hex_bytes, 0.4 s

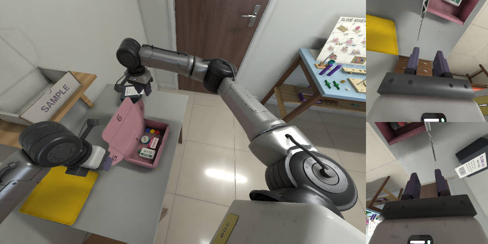R -182 411 424, 1 100 0, -93 1 36, 35. L -266 411 93, 1 100 -1, 99 -1 -13, 34. Base. Camera 640, 0 85 52, 100 0 0

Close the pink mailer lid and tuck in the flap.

8978E87FB8027FD6B9A1289A7128027F77FB948A37800800800
